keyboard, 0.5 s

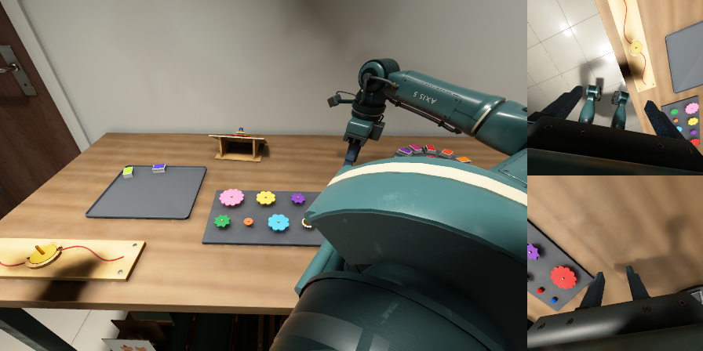R 223 337 510, -6 100 -2, 53 5 84, 38. L -352 172 164, 0 100 0, 59 0 81, 110. Base. Head -54 37. Camera 397, 0 60 80, 100 0 0

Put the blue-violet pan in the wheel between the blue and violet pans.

R> a118 w7 i1 q9 j1
